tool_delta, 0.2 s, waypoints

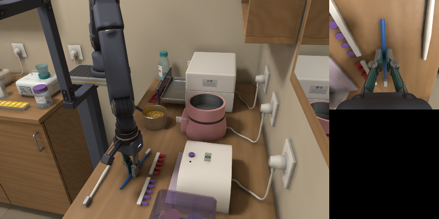R -123 552 560, 0 100 0, -90 0 43, 8. Camera 568, -2 51 86, 100 4 0

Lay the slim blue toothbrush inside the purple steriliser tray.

R500500486500500500493
